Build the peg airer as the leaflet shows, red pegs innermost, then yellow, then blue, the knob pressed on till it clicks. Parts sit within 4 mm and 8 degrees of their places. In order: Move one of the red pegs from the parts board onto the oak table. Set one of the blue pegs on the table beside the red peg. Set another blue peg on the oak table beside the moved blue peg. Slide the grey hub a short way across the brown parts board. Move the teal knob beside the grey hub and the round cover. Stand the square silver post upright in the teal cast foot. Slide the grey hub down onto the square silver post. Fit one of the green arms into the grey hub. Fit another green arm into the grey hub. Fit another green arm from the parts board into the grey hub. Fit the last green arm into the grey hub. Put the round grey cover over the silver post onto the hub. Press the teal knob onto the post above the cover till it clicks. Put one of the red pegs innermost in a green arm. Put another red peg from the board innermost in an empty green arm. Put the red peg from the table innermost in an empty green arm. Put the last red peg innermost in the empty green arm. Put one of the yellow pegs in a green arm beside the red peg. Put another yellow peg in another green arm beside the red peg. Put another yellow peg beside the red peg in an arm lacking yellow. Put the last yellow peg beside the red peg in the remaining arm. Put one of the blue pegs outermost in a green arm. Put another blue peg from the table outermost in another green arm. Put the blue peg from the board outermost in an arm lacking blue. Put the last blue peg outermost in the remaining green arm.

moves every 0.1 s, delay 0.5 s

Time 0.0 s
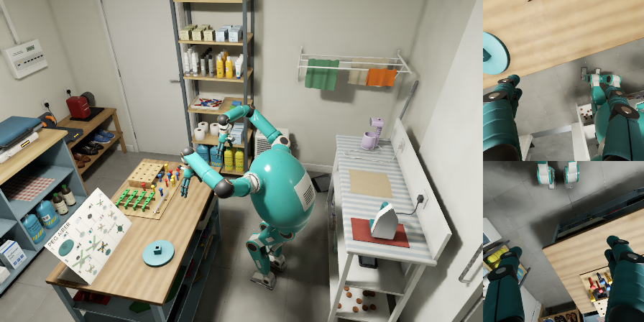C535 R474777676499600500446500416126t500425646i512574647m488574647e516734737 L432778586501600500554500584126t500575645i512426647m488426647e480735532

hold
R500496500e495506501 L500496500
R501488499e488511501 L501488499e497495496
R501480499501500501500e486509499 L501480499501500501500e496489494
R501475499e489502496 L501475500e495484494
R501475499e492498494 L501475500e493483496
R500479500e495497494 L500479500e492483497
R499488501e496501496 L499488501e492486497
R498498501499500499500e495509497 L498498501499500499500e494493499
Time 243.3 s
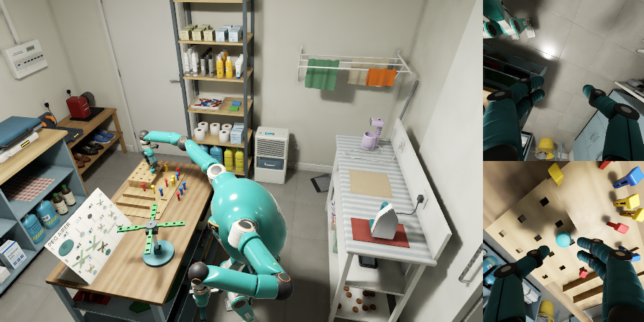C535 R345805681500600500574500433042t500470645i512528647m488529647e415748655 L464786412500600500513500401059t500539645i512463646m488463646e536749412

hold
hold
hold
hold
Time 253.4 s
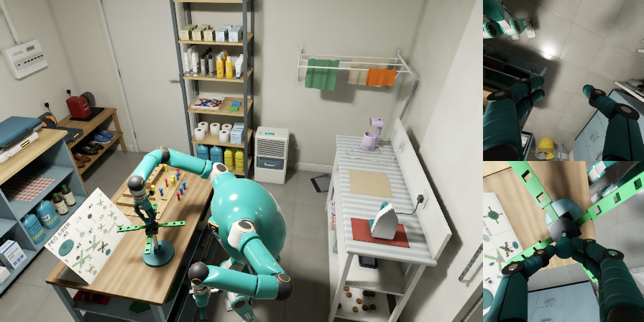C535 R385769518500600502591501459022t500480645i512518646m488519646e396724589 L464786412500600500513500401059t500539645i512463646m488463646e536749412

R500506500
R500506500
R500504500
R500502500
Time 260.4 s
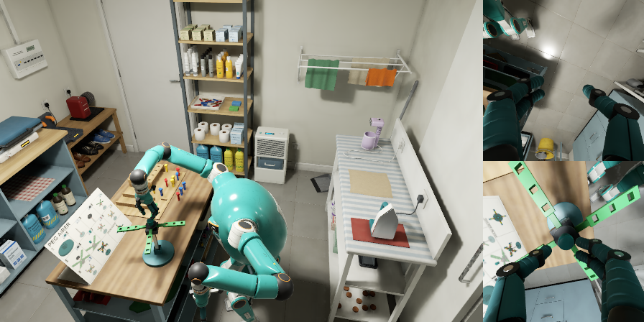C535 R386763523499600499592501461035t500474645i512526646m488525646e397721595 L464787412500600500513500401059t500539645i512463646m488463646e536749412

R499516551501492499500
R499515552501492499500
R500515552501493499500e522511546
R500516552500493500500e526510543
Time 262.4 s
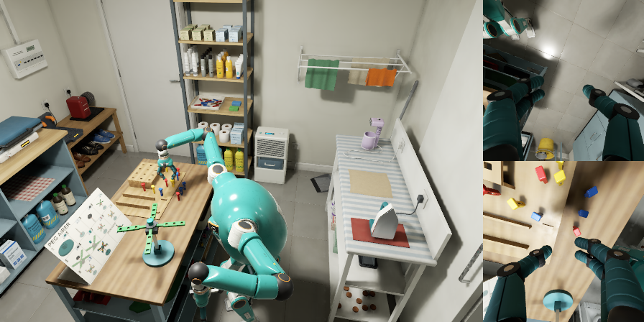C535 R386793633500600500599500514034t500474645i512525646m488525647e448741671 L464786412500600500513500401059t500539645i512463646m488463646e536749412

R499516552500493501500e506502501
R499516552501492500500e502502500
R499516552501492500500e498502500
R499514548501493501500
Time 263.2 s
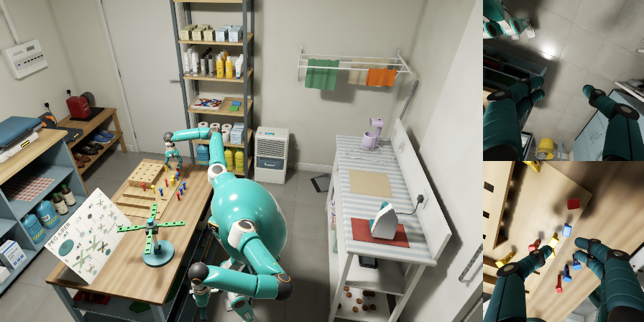C535 R386807678500600500594500535034t500474645i512525646m488525647e460743673 L464786412500600500513500401059t500539645i512463646m488463646e536749411

hold
hold
hold
hold
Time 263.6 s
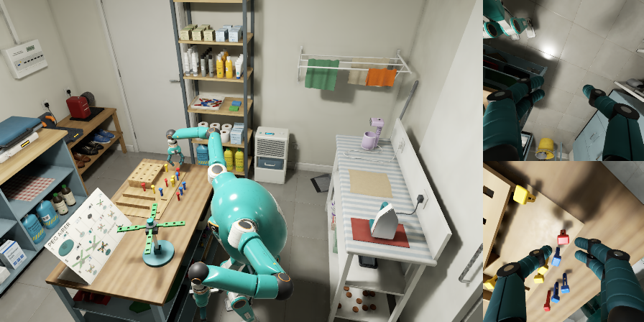C535 R386811692500600500591500542034t500474645i512525646m488525647e457743673 L464786413500600500513500401059t500539645i512463646m488463646e536749412

R500511499
R500521499
R500522499
R500517499500500501500
R500513500
R500510500
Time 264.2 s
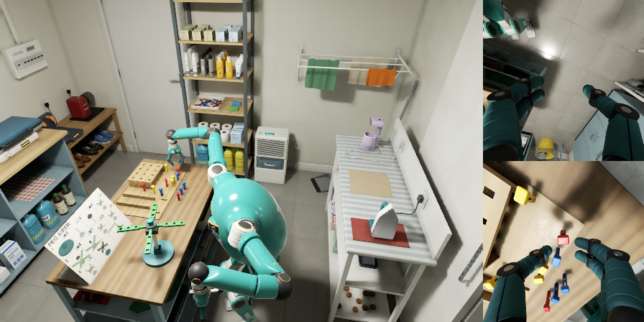C535 R386811692500600500591500542034t500474645i512525646m488525647e457743673 L464786412500600500513500401059t500539645i512463646m488463646e536749412

R500505500
hold
hold
R500500500
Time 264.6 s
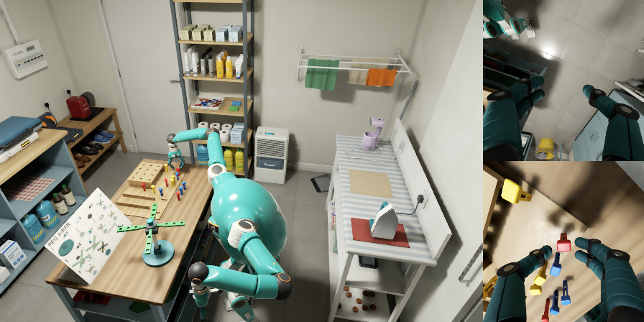C535 R386819692500600501591500542034t500474645i512525646m488525647e456743673 L464786413500600500513500401059t500539645i512463646m488463646e536749412

hold
hold
Rt500505500i500492500m500494499
Ri500491500
Rt500505500i500496500m500494499
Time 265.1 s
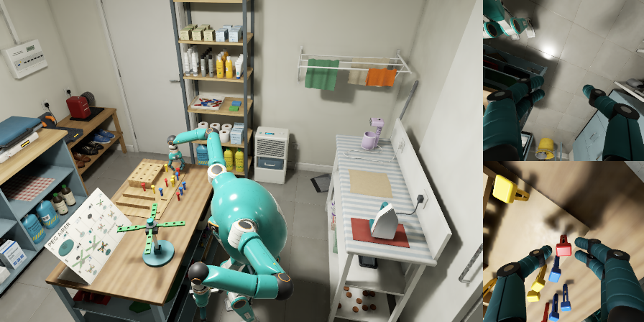C535 R386822692499600501591500541034t500474645i512525646m488525647e456743673 L464786412500600500513500401059t500539645i512463646m488463646e536749412

Rt500505500i500495500m500495500
Rt500505500m500496500
Rt500502500i500498500m500499500
Rt500506497i500495498m500496498
Rt500511495i500491496m500492497
R500488500t500512495e505502501
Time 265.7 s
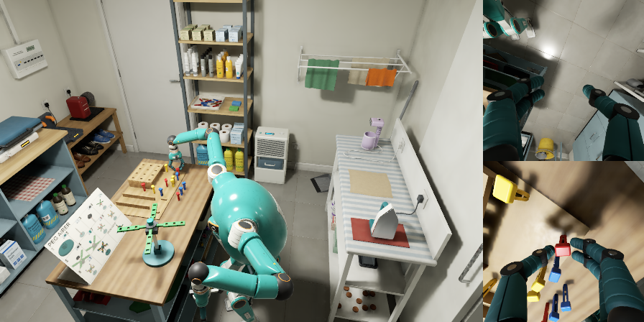C535 R386822692499600501591500541023t500479645i512518646m488520646e456743673 L464786412500600500513500401059t500539645i512463646m488463646e536749412

R500467500t500512496i500490497m500491498e508502502
R500453493m500491497
R500454482500501500500
R500463469499502499500
R500474458499502499500
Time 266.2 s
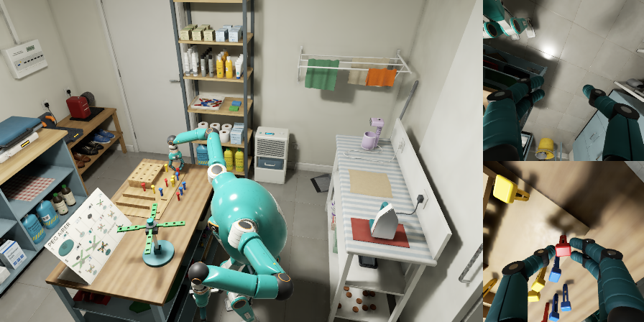C535 R386822692499600501591500542019t500481645i512517646m488518646e455743673 L464786412500600500513500401059t500539645i512463646m488463646e536749412

R499481451500503499500e501501500
R500483449500503500500
R500483449499503500500
R500483449499503499500
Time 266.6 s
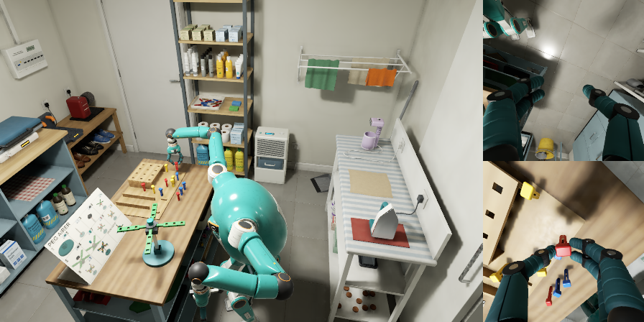C535 R386805688499600501591501541018t500481645i512517646m488517646e459743673 L464786413500600500513500401059t500539645i512463646m488463646e536748412

R499484449499503499500
R499484449499503500500
R500483449499503500500e479500496
R500483450499503499500
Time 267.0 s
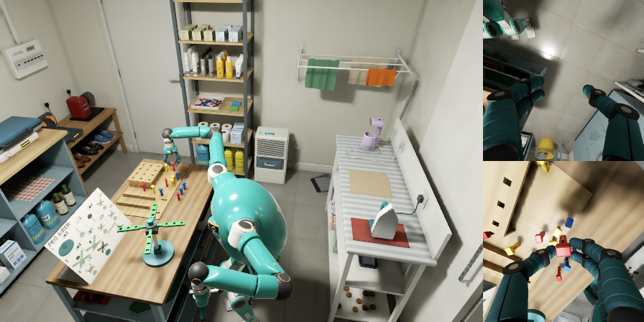C535 R385796669499600501593501537018t500481645i512517646m488517646e460743673 L464786412500600500513500401059t500539645i512463646m488463646e536749412

R500484450499503500500
R500484449499503500500
R500483449499503500500
R500483449499503499500
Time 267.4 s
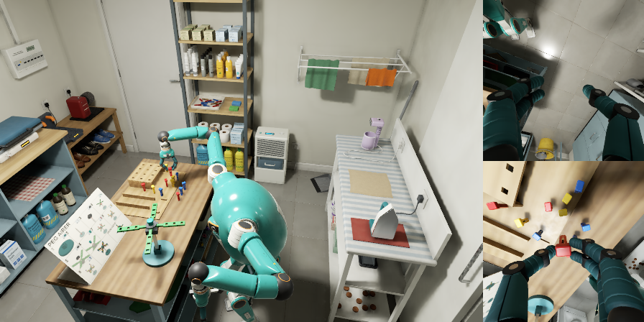C535 R385788647499600500594501533018t500481645i512517646m488517646e455741672 L464786412500600500513500401059t500539645i512463646m488463646e536749412

R500484449499503499500
R500484449500503500500
R500484449500503500500e465488473
R500483449499503500500e466488470
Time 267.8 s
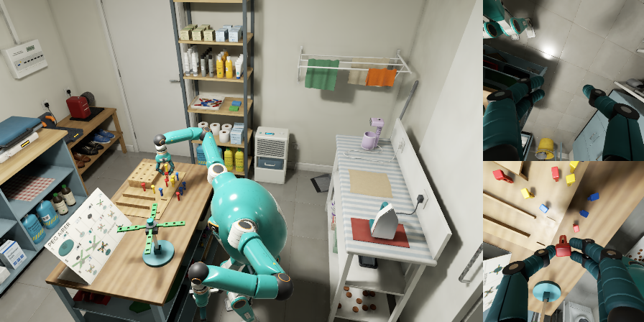C535 R385781625499600499596501529018t500481645i512517646m488517646e443740669 L464786413500600500513500401059t500539645i512463646m488463646e536749412

R500483450499503500500e468488467
R500484450499503499500e469488464
R500483450499503500500e472487461
R499483449499503500500e475486459
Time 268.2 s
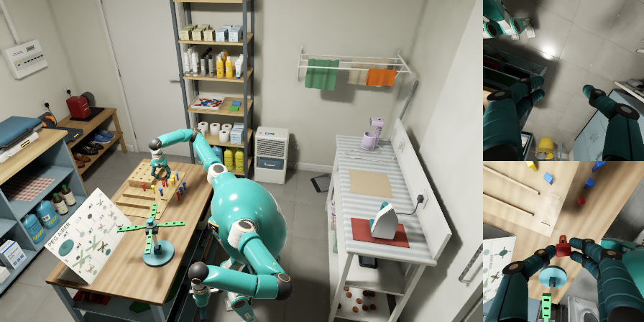C535 R385774603500600499597501524018t500481645i512517646m488517646e427737661 L464786412500600500513500401059t500539645i512463646m488463646e536749412

R500485449500503500500e478487457
R500483449499503500500e482486455
R500485449499503500500e485487454
R500487450499503500500
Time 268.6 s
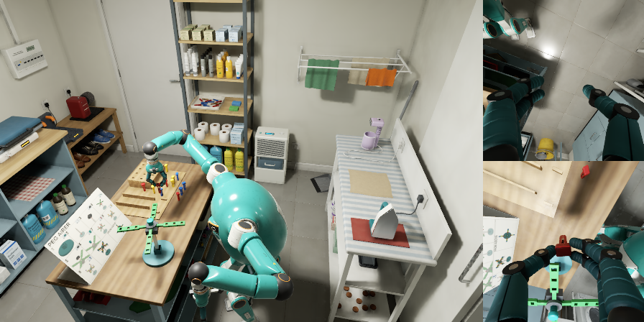C535 R385767581500600498598500520018t500481645i512517646m488517646e413732647 L464786413500600500513500401059t500539645i512463646m488463646e536749412

R500501458500503501500
R500523473
R500528487
R500517496499500500500
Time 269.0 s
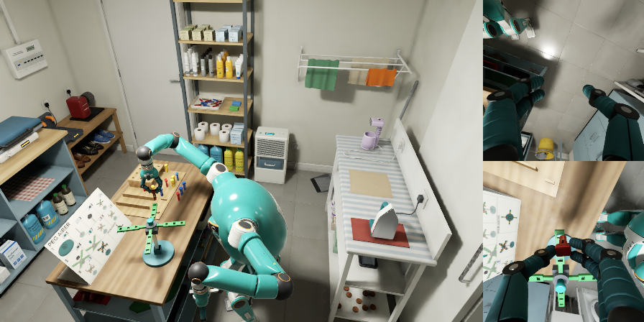C535 R384759559500600498599500516018t500481645i512517646m488517646e403726628 L464786412500600500513500401059t500539645i512463646m488463646e536749411

hold
hold
hold
hold
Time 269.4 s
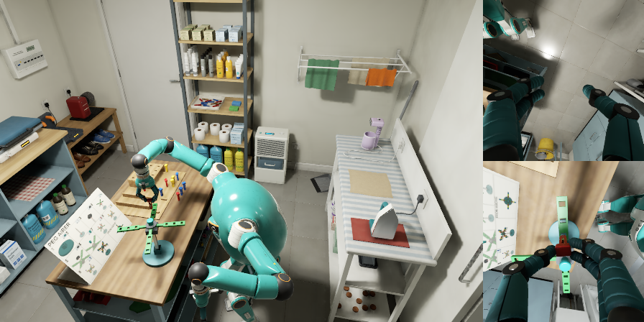C535 R384760541500600498599500512018t500481645i512517646m488517646e398724612 L464787412500600500513500401059t500539645i512463646m488463646e536748412

hold
hold
R500502500500501500500
R501504500500502499500
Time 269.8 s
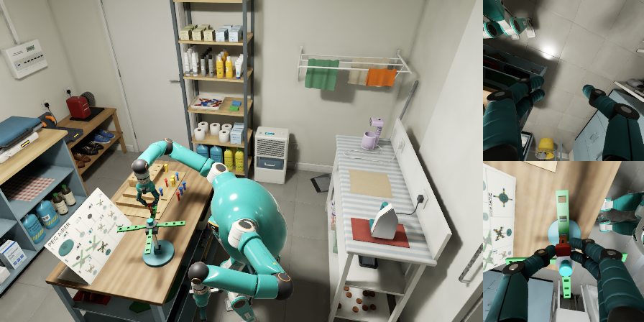C535 R384764540500600497599500512018t500481645i512517646m488517646e397726612 L464786412500600500513500401059t500539645i512463646m488463646e536749412

R501505500501502499500
R501504500501502499500
R500504500
R500505500
R500506500
R500506500i500489496
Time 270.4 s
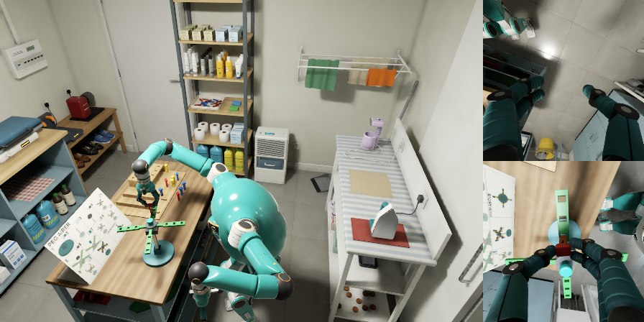C535 R384765540500600497599500510018t500481645i512517646m488517646e397726613 L464786412500600500513500401059t500539645i512463646m488463646e536749412

R500504500
R500502500
R500501500
hold
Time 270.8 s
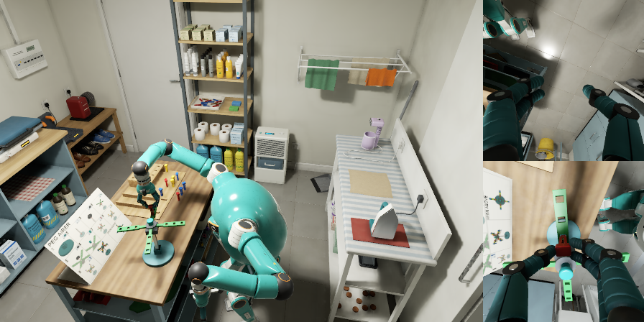C535 R385767540501600498600499509018t500481645i512517646m488517646e397727612 L464786412500600500513500401059t500539645i512463646m488463646e536749412

hold
hold
hold
R500506500
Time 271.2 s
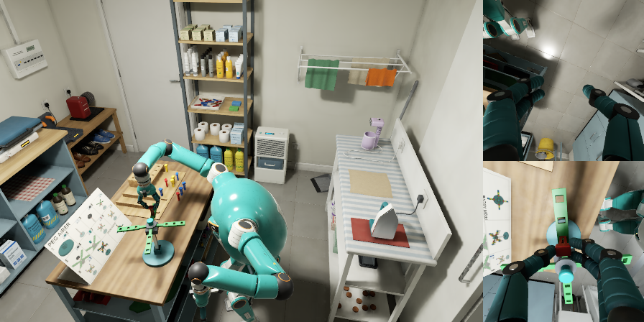C535 R385769540501600498600499509018t500481645i512517646m488517646e396727613 L464786412500600500513500401059t500539645i512463646m488463646e536749412

R500513500
R500516500
R500515499
R501515499
R501514499
R500511500
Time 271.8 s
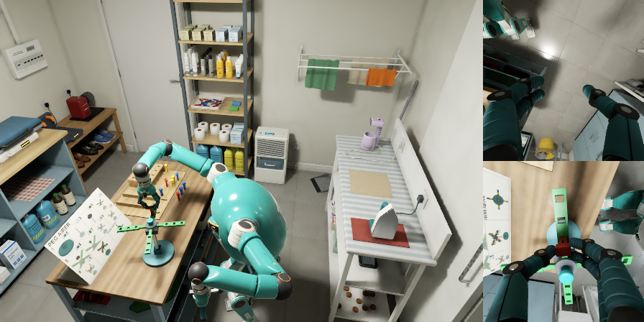C535 R385770540501600498600499509018t500481645i512517646m488517646e396728613 L464786412500600500513500401059t500539645i512463646m488463646e536749412

R500508500
R500504500500500501500
hold
R500500500
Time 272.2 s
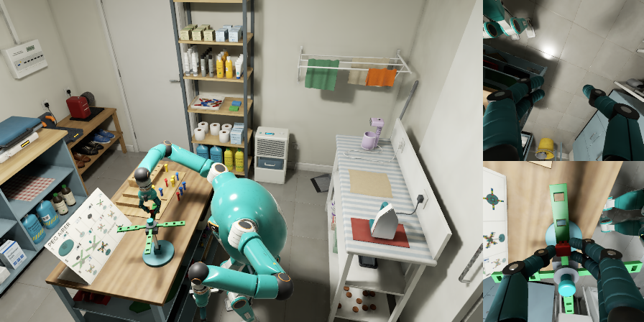C535 R385777540501600498600499509018t500481645i512517646m488517646e395731613 L464786412500600500513500401059t500539645i512463646m488463646e536749412

hold
hold
Rt500506498i500495498m500496499
Rt500499500i500499500m500499500
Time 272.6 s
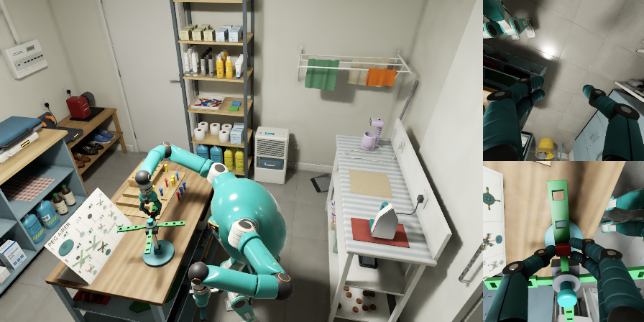C535 R385781540501600498600499509018t500481645i512517646m488517646e394732614 L464786412500600500513500401059t500539645i512463646m488463646e536749412

Rt500498500i500502500m500502500
Rt500497500i500503500m500503500
Rt500497500i500504500m500504500
Rt500495500i500506500m500505500
Rm500505500
Ri500504500
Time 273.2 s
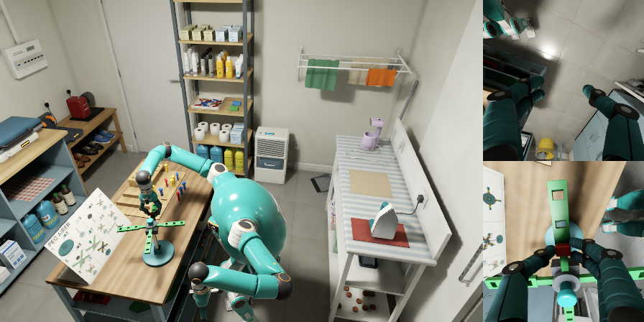C535 R385780540500600498600500509020t500480645i512517647m488518646e394732614 L464786412500600500513500401059t500539645i512463646m488463646e536749412

hold
hold
hold
hold
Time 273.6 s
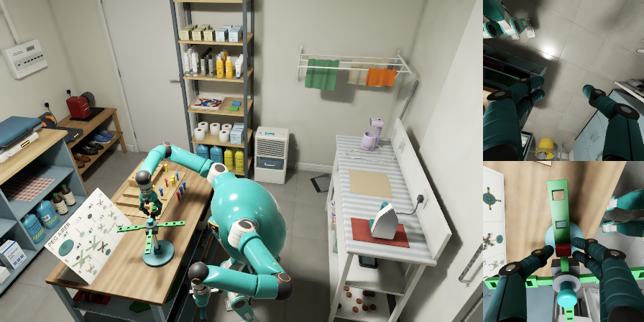C535 R385781540500600498600500509029t500476645i512522647m488522646e394732614 L464786412500600500513500401059t500539645i512463646m488463646e536749412

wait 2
R500487501e503492498
R499465502500501500500e507482496
R498463513500504500500
R496483533500510500500
R494504548501514500500
R493515552501515500500
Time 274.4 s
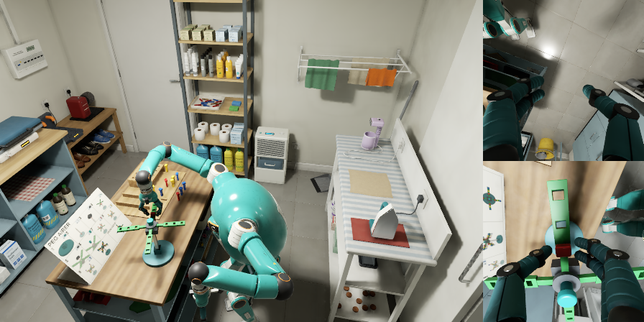C535 R385780540501600498600500509034t500474645i512525647m488525646e394732614 L464786412500600500513500401059t500539645i512463646m488463646e536749412

R493520552500515499500
R494520551500515499500
R494519551501515500500
R494520552501516500500
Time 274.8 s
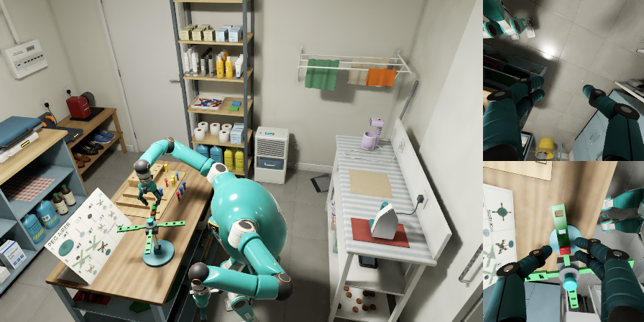C535 R384769549500600498600500499034t500474645i512525647m488525646e398727619 L464787412500600500513500401059t500539645i512463646m488463646e536749412

R494520551501516500500
R493520551501515500500
R493519551500515500500
R494519551500515500500
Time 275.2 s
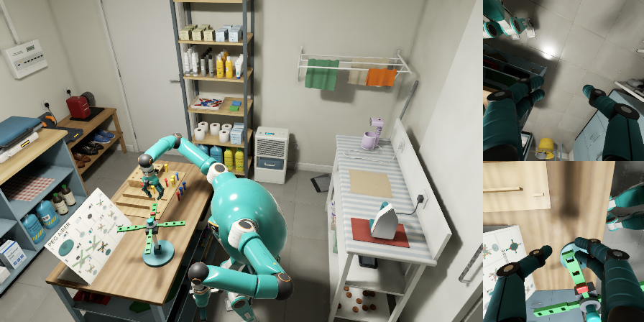C535 R381778571501600498597499476034t500474645i512525647m488525646e406732639 L464786412500600500513500401059t500539645i512463646m488463646e536749412

R494520551501515500500
R494520551501515500500
R494519550501515500500
R493519551501515500500
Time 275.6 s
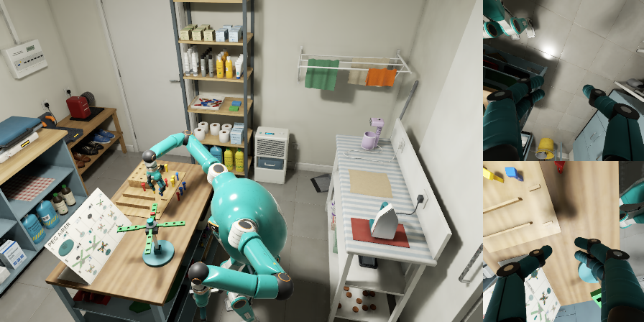C535 R378786594500600499589499454034t500474645i512525647m488525646e418737654 L464786412500600500513500401059t500539645i512463646m488463646e536749412

R493520551500515500500
R494520551500515500500
R494520551501516500500e515504507
R493519551501516501500
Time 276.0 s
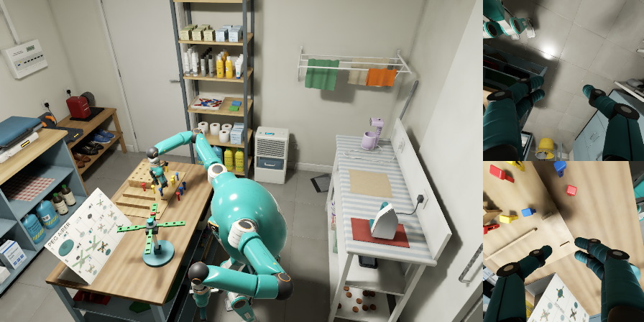C535 R376795616500600499576499436034t500474645i512525647m488525646e431740664 L464786412500600500513500401059t500539645i512463646m488463646e536749412

R493519550501515501500
R495519547501514500500
R496514536501511500500
R498506517
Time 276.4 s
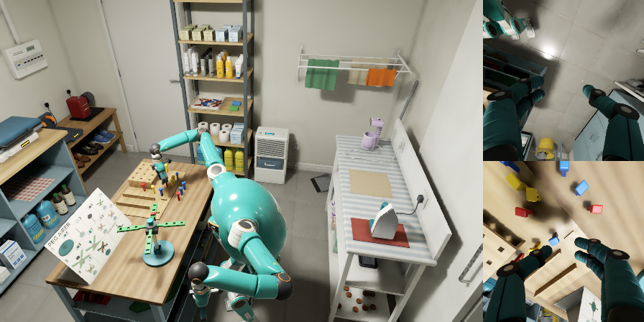C535 R373803638501600499560499420034t500474645i512525647m488525646e441740668 L464786412500600500513500401059t500539645i512463646m488463646e536749412

hold
hold
hold
R500500500
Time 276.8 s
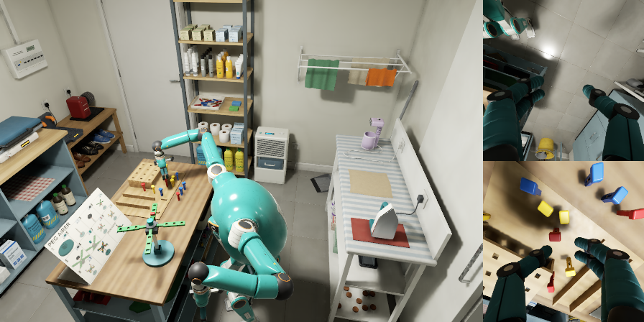C535 R371812659500600499541499409034t500474645i512525647m488525646e444742670 L464786412500600500513500401059t500539645i512463646m488463646e536749412

hold
hold
R500513500
R500524501
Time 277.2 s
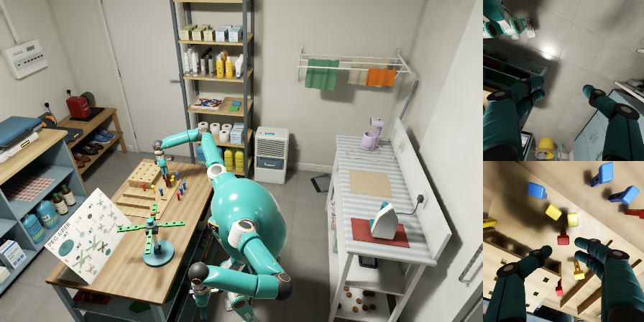C535 R371812661500600500539500408034t500474645i512525647m488525646e444742670 L464786412500600500513500401059t500539645i512463646m488463646e536749412

R500525500499500501500
R500518500
R500509500
hold
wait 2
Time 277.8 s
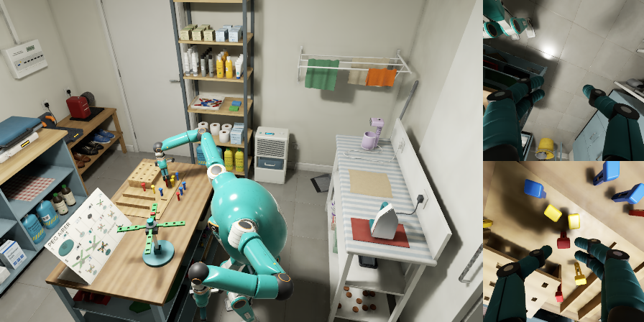C535 R371817661500600500539500408034t500474645i512525647m488525646e443742669 L464786412500600500513500401059t500539645i512463646m488463646e536749412

hold
Rt500508500i500495500m500492500
Rt500510500m500491500
Rt500505500i500495500m500496500
Rt500504500i500495500m500496500
Rt500499500i500495500m500501500
Rt500505498i500497499m500496499
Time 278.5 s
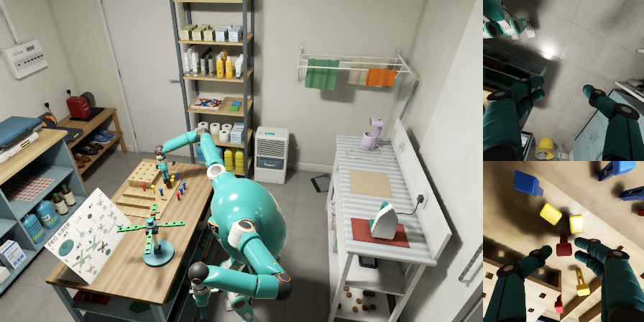C535 R371822661499600499539500408034t500474645i512525647m488525646e442742669 L464786412500600500513500401059t500539645i512463646m488463646e536749412

Rt500510497i500495498m500493498
Rt500513495i500494497m500491497
R500488500t500511496i500493497
R500466500t500511496i500492497m500491497
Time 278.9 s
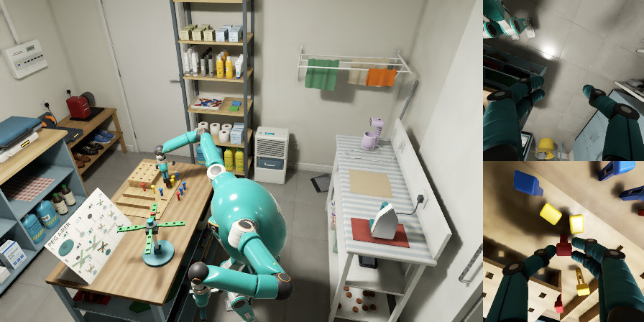C535 R371822661499600499539500408022t500481646i512520647m488519647e442742669 L464786412500600500513500401059t500539645i512463646m488463646e536749412

R500451497500499500500i500491497
R501447493501498500500t500512496m500490497
R502453482501496499500e500500500
R503464468500493499500e496502499
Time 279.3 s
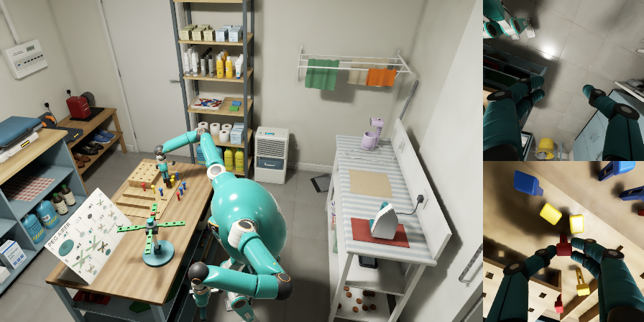C535 R371822661499600499539500408019t500482645i512519646m488518646e442742669 L464786412500600500513500401059t500539645i512463646m488463646e536749412

R504472457500490499500i500490497
R506479452500489499500
R506482449500488500500
R506483449500488500500
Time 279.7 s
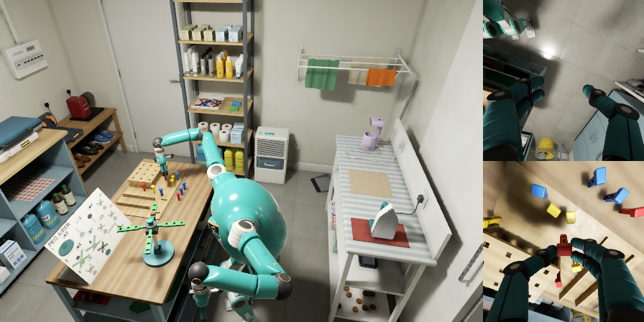C535 R371804660499600500540500408019t500483645i512519646m488518646e445741670 L464786412500600500513500401059t500539645i512463646m488463646e536749412

R507483449500488499500
R507483450500489499500
R506483449500488499500
R506483450500488499500e474492483
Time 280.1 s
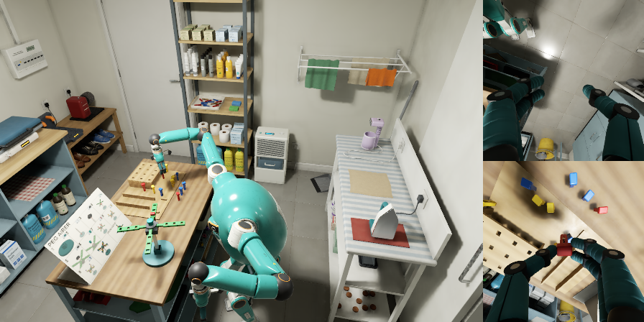C535 R373791643500600500552500414018t500483645i512519646m488518646e442741669 L464786412500600500513500401059t500539645i512463646m488463646e536749412

R506483450500488500500
R506482449499488500500
R506484450500489499500
R506483450500489499500
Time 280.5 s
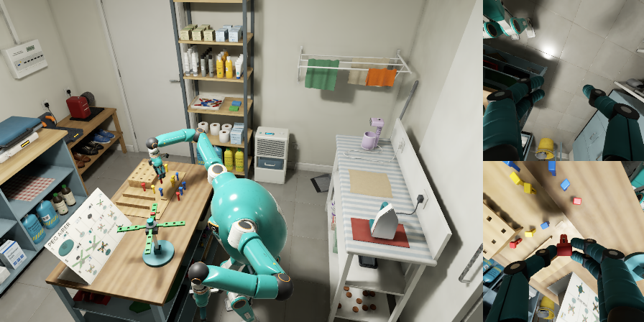C535 R375783621499600501566501425018t500483645i512519646m488518646e434740665 L464786412500600500513500401059t500539645i512463646m488463646e536749411

R506483449500489500500
R507483450500488500500
R506483450499488500500e478486462
R506483450499488500500
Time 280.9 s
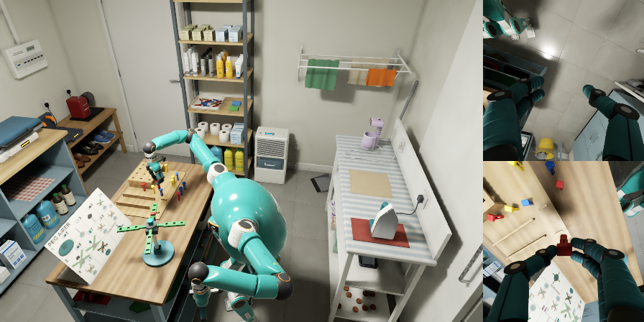C535 R378776599500600501579501438018t500483645i512519646m488518646e421736656 L464786412500600500513500401059t500539645i512463646m488463646e536749412

R506483449500488500500
R507483449500489500500t500511496i500489497
R507483450500489500500t500509496i500491497m500499500e491483454
R506483450500488500500t500505498i500494498m500503501e497479453
